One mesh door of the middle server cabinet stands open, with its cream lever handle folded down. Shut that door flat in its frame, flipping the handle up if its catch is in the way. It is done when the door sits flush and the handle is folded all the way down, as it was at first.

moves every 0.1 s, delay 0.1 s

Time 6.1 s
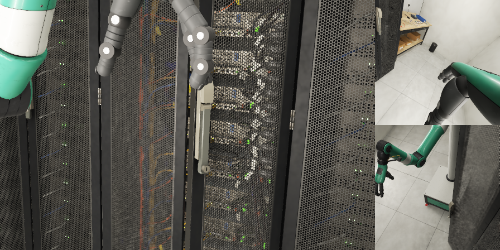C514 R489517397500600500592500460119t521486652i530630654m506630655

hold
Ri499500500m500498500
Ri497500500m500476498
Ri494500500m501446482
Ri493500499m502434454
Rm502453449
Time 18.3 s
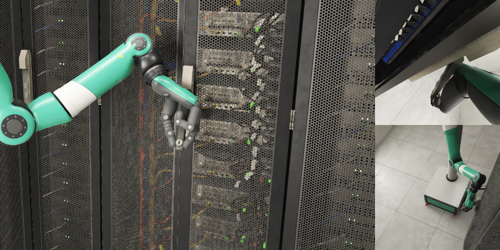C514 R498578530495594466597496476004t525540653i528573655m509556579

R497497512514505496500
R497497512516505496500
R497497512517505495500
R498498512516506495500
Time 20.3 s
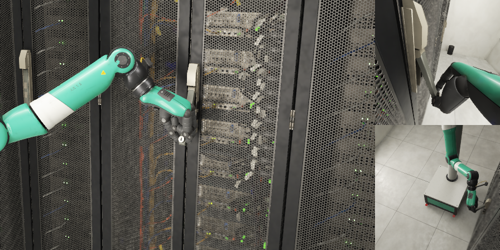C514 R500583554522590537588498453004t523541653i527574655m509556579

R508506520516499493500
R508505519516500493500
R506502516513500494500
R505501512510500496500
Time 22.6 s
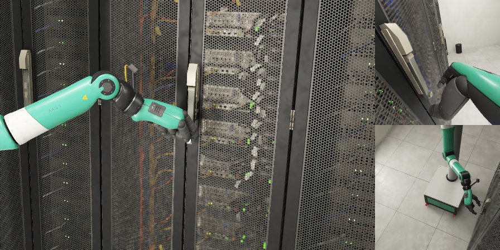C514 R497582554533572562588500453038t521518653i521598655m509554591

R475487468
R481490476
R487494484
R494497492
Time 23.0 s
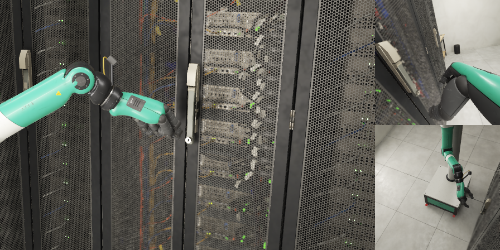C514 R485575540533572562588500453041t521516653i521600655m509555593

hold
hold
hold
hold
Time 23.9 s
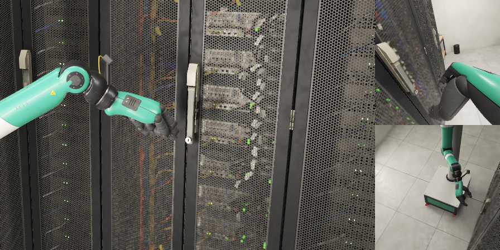C514 R484576539532572562588500453041t521516653i521600655m509555593

hold
hold
hold
hold
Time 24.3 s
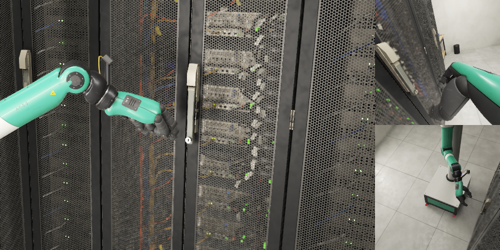C514 R484576539532572562588500453041t521516653i521600655m509555593

hold
hold
hold
hold
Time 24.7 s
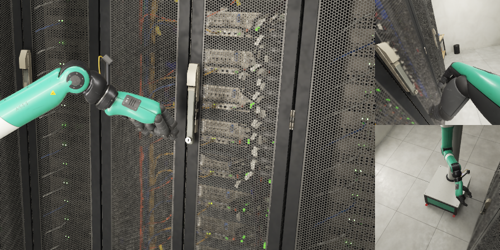C514 R484576539532572562588500453041t521516653i521600655m509555593

done
